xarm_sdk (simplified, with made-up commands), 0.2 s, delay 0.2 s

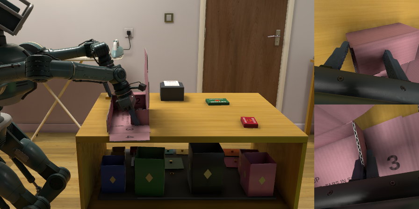R 634 -123 17, 37 2 -93, 5 -100 0, 3. L 514 83 85, 34 -3 -94, 93 -15 34, 70. Base. Camera 830 -1386 483, -8 95 -29, 100 9 0
right.set_servo_cartesian([633.9, -123.5, 17.4, 179.9, -21.6, 3.1])
right.set_gripper_position(20)
left.set_servo_cartesian([514.1, 82.6, 85.1, 160.1, -1.2, 81.3])
left.set_gripper_position(537)
base.move(0.0, 0.0, 0.0)

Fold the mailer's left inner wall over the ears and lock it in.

right.set_servo_cartesian([631.1, -123.0, -2.5, 179.5, -20.2, 4.0])
right.set_gripper_position(0)
left.set_servo_cartesian([523.4, 76.8, 76.6, 164.5, -0.7, 69.5])
left.set_gripper_position(655)
